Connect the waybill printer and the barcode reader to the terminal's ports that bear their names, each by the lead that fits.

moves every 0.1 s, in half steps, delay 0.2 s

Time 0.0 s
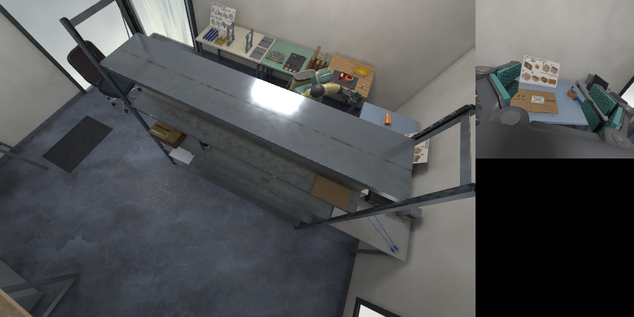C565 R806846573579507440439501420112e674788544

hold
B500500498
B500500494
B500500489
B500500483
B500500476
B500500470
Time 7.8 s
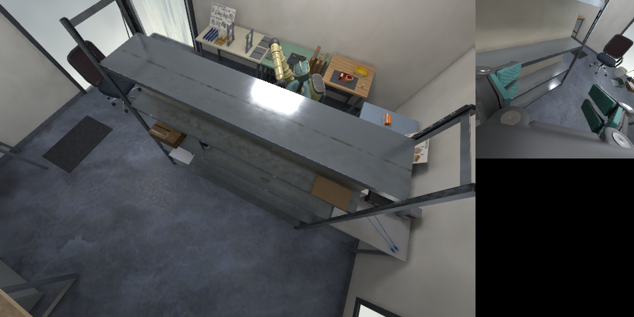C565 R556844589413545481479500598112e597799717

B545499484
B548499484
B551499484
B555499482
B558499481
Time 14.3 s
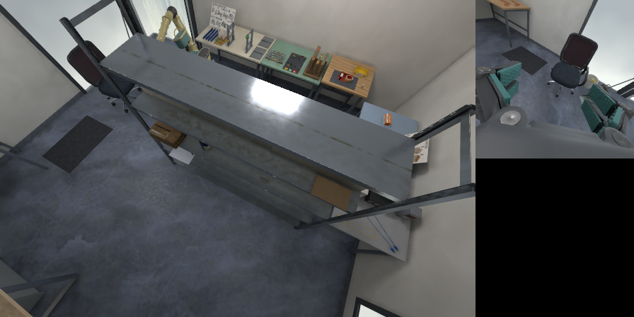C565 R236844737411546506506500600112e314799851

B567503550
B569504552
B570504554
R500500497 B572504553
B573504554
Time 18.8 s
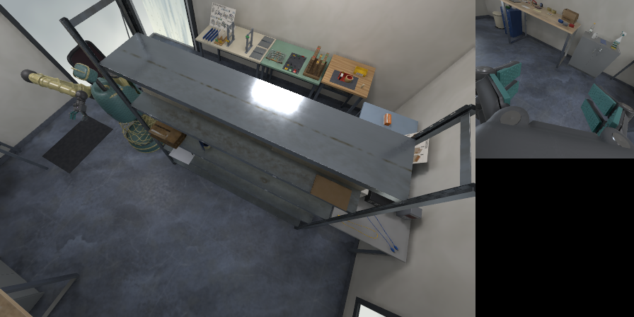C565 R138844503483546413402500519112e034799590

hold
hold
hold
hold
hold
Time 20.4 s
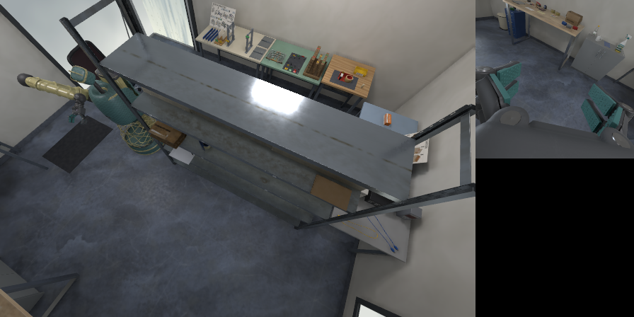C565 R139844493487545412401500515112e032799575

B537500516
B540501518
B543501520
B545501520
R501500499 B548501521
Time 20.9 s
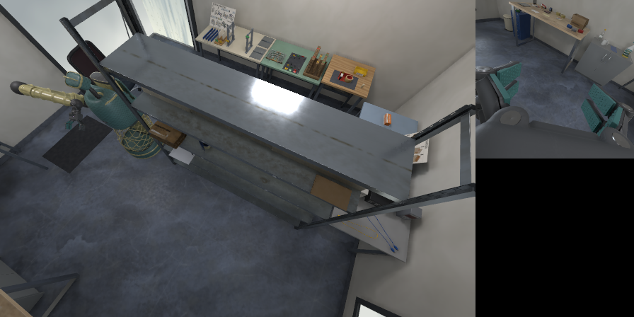C565 R141844475492546411400500509112e030799551

B551501523
B554501525
B556501526
B558501527
B561502528
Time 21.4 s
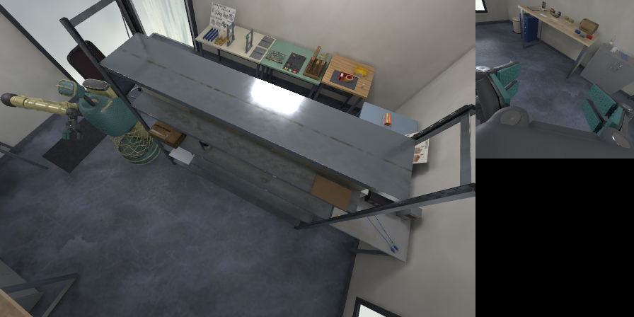C565 R146844450500546411400500501112e028799516

B563502529
B565502528
B566502529
B568502531
B570502532
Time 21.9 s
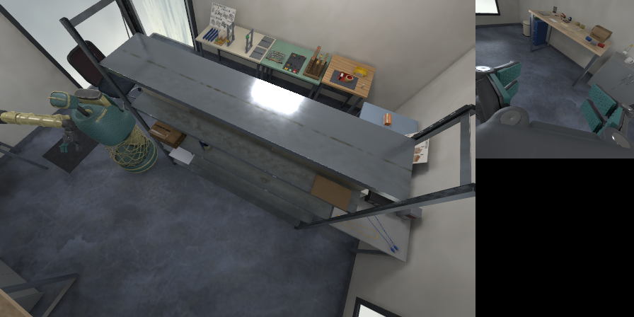C565 R154844419509546411401500490112e031799472

B571502532
B572502533
B573503534
B574503534
B575502532
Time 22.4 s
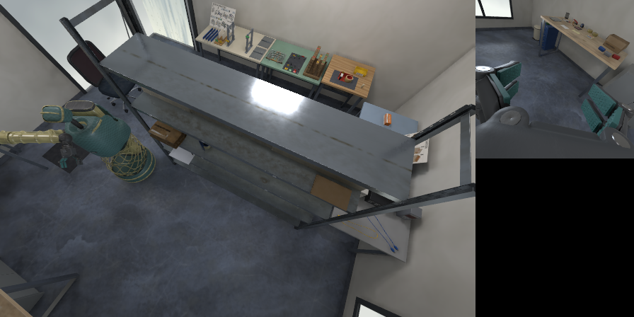C565 R168844386520546413402500478112e039799424

B576502533
B577503535
B577503535
B577503534
B576503534
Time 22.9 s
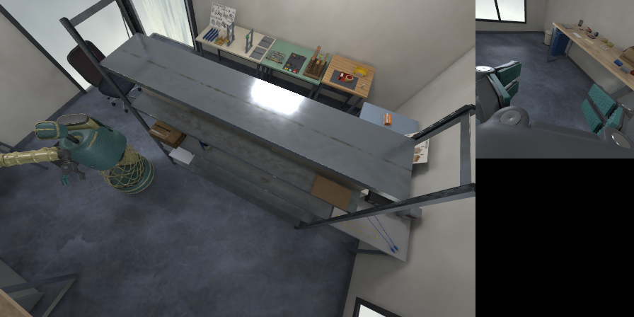C565 R188844352531546417406500465112e055799372

B576503534
B576503533
B576502533
B575502532
B574502533
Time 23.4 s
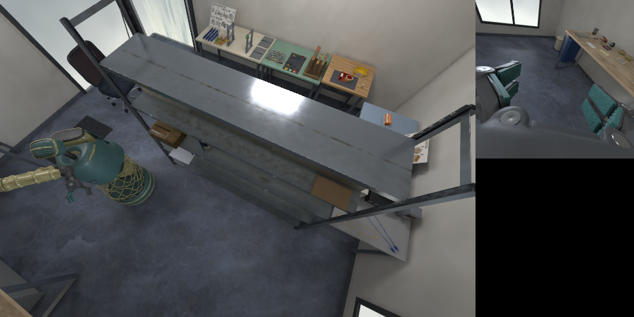C565 R212844320542546422412500453112e078799323

B573503533
B573502533
B571502530
B569502531
B568502531
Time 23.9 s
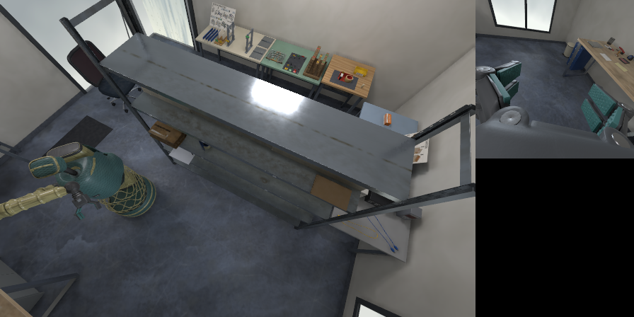C565 R239844293552546428419500442112e105799278

B567502529
B565502528
B562502527
B560502526
B558502525
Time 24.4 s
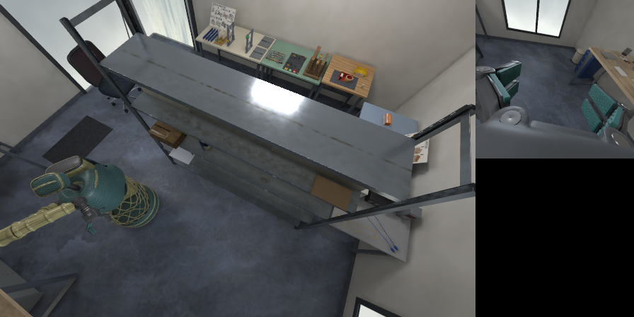C565 R267844271560546434426500433112e136799241

B556501524
B553501522
B550501522
B548501521
B546501519
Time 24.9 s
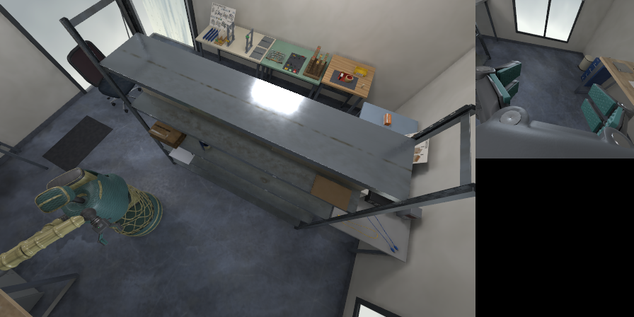C565 R292844256566546440433500426112e165799213

B542501518
R499500501 B539501517
B536501515
R500500500 B533500513
B530500512
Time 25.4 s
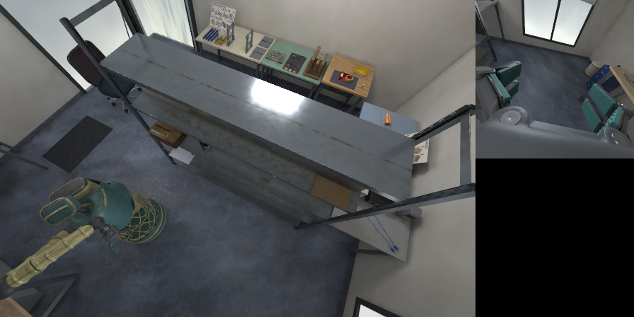C565 R313844246571546446439500421112e189799193

B527500512
B524500510
B520500509
B517500508
B513500507
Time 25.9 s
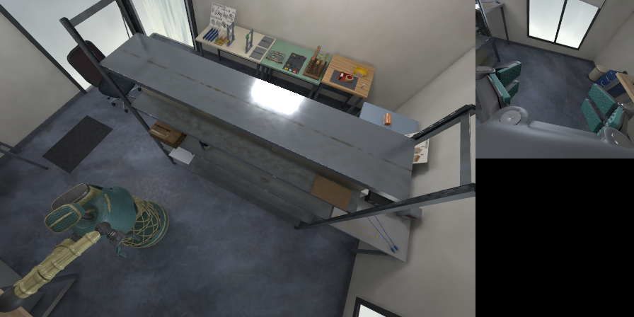C565 R327844239573546449443500418112e205799180

B510500505
B506500504
B503500503
B502500503
B504500503
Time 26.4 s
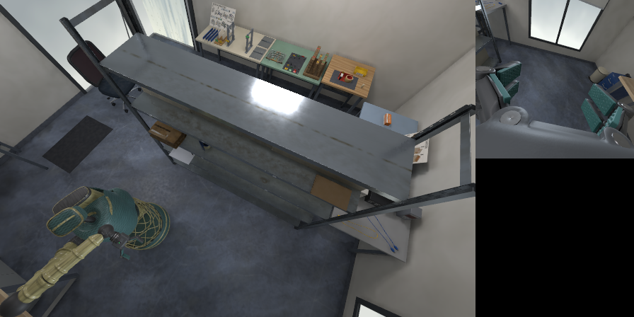C565 R333844237574546451444500417112e212799175

B507500504
B511500504
B515500505
B518500505
B522500506
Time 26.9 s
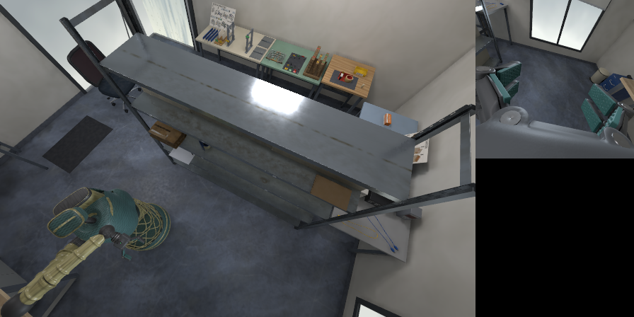C565 R335844236575545451445500416112e216799173

B526500507
B529500509
B532500510
B535500511
B538500512
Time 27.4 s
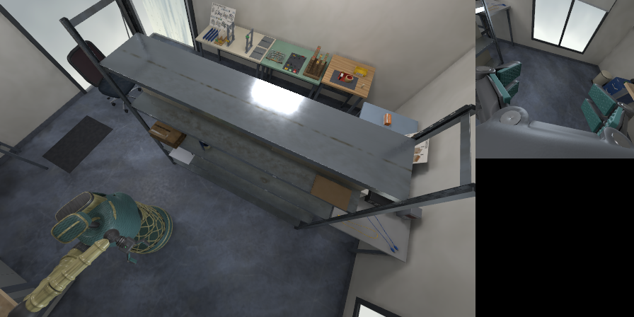C565 R348844230576546454448500414112e232799162

B541501514
B545501516
B548501515
B550501515
B552501517
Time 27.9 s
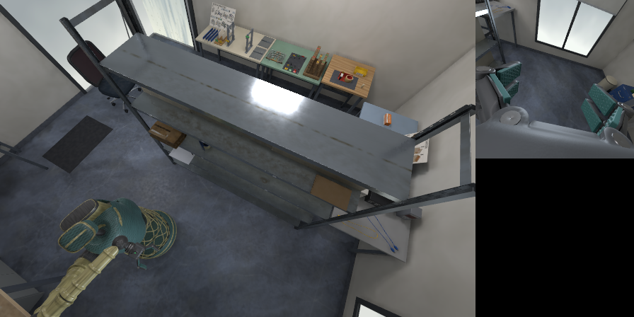C565 R367844222578545458453500412112e256799147

B555501518
B558501519
B561501520
B562501520
B564501521
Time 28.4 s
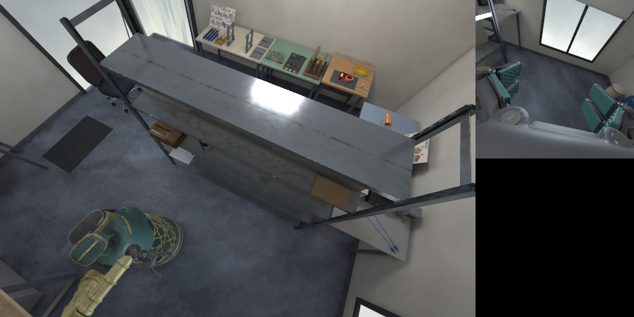C565 R390844213581546463458500409112e281799133

B566501522
B568502523
B570502524
B571502522
B572502522
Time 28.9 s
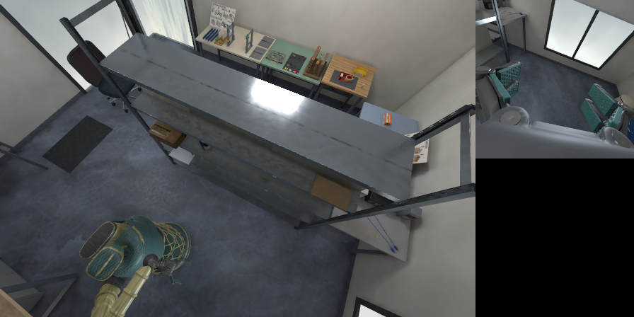C565 R422844204584546470466500406112e321799116

B573502524
B575502524
R501500501 B575502524
B576502524
B576502524
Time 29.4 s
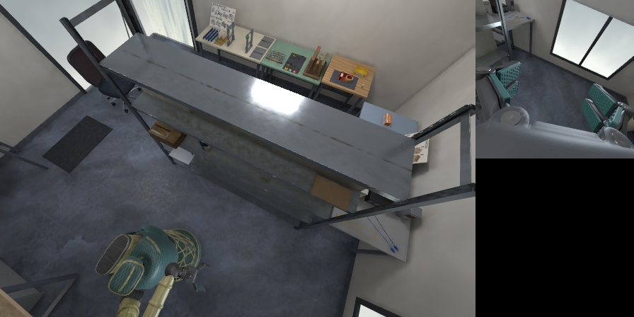C565 R459844197586546478475500403112e366799099

B577502525
B577502525
B576502524
B576502524
B576502524
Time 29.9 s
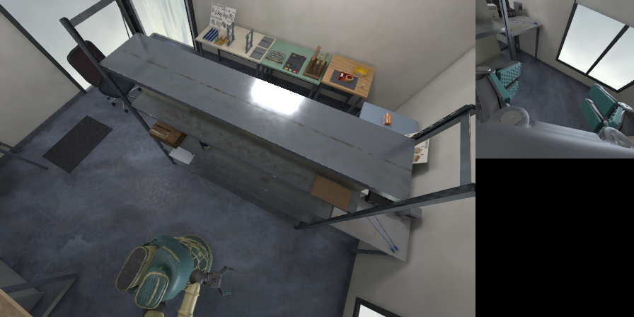C565 R499844193588546486484500401112e415799087

B576502524
B575502524
B574501523
B573501522
B572502524
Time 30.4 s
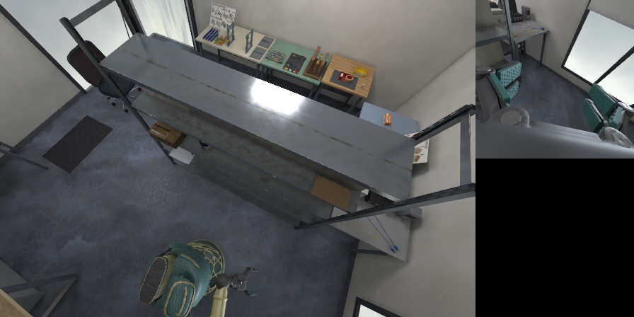C565 R538844193589546495494500400112e465799079

B570502524
B568501521
B567501521
B566501522
B564501521
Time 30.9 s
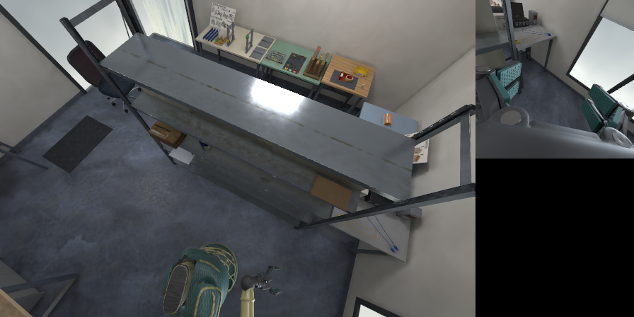C565 R577844196589546503503500400112e520799076

B561501520
B559501520
B557501519
B554501518
R500500500 B552501517
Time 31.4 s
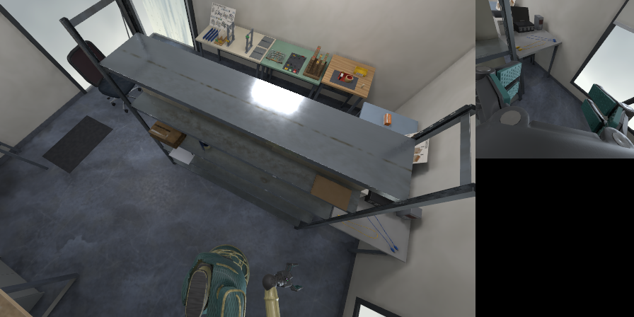C565 R606844201589546509510500401112e553799077

B549501516
B546501515
B543501514
B540501513
B537501511
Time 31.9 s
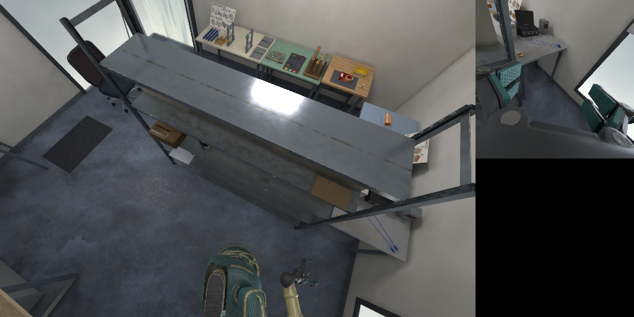C565 R632844208588546515517500401112e587799081

B534501510
B531500509
B528500507
B524500507
B520500507
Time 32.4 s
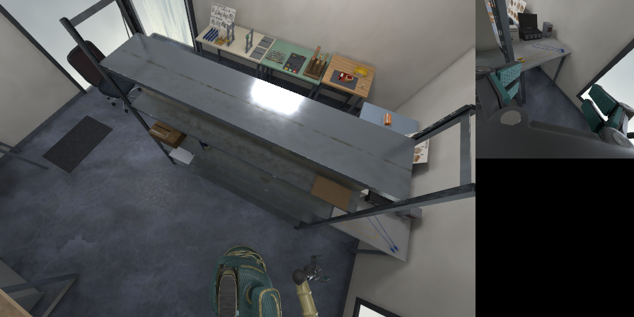C565 R649844213587546519521500402112e610799084

B517500506
B514500505
B510500504
B507500504
hold
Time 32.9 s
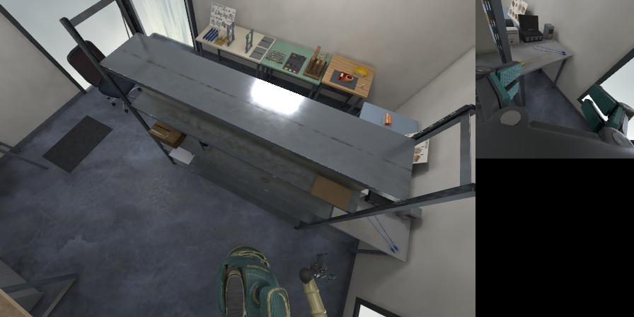C565 R659844216586546521523500403112e623799086

hold
hold
hold
hold
hold
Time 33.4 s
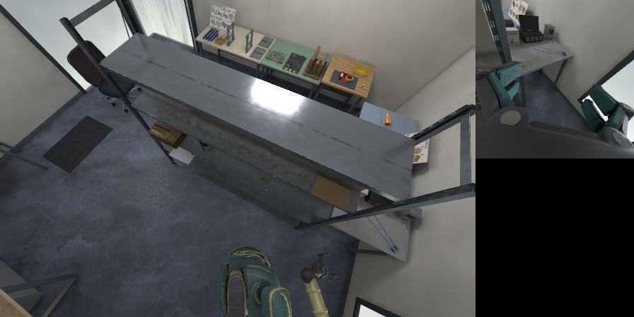C565 R660844217586546521524500403112e625799087

hold
hold
R503500503
R507500505500498500500
R512502508503496500500e502502496
R519502509503494500500e499502493
